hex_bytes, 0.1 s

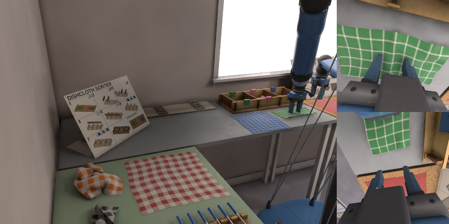R 935 533 1569, -1 100 1, -35 -1 94, 48. L 791 612 1521, 0 100 0, 94 0 34, 49. Base. Camera 629, 0 38 93, 100 0 0

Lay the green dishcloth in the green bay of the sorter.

8008008008008008007C98008008058008008007A8800800800
